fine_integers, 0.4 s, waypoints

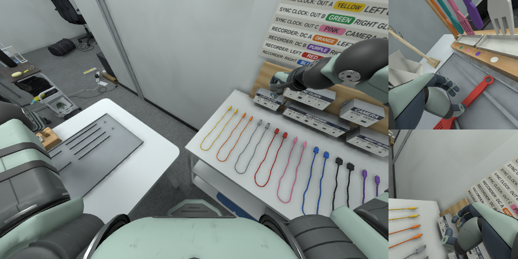R 532 -297 286, 17 -2 -99, 98 -8 17, 7, tips 15 25 90, 15 53 92, 6 36 62, -8 34 56. L 323 695 64, 5 7 -100, 80 -61 -1, 26, tips 12 -20 105, 20 -58 106, 5 -58 106, -8 -33 55. Base. Head 0 55. Camera 126 1 618, 57 0 -82, 0 -100 0
53183,-29747,28599,22147,20361,1637,692,1483,2523,9042,1496,5313,9151,567,3638,6170,-822,3383,5552,32270,69519,6449,-27723,-13743,-1165,2621,1225,-1954,10480,2018,-5846,10554,503,-5823,10553,-845,-3340,5492,0,0,0,20,9595

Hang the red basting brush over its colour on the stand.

53223,-29724,28579,22152,20365,1633,710,1487,2498,9048,1472,5365,9147,566,3714,6104,-820,3380,5538,32095,69608,2176,-27562,-13804,-1079,2676,1243,-1917,10481,2016,-5853,10552,500,-5822,10551,-849,-3363,5419,12,12,2,28,9591
